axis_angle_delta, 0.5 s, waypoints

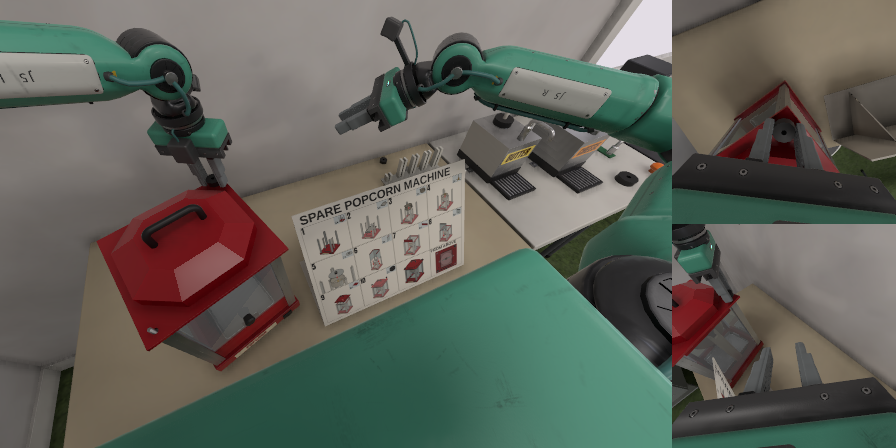R 544 -237 370, 47 67 -57, 82 -58 0, 30. L 565 37 303, 0 1 -100, -47 -88 0, 26. Base. Head -24 54. Camera 122 -31 674, 54 -24 -81, -41 -91 0

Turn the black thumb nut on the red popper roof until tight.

right position: 0.0 0.0 0.0
left position: 0.1 0.0 0.0; rotation: -0.01 0.01 -1.00 63.0; gripper: 0.0
base: 0.0 0.0 0.0
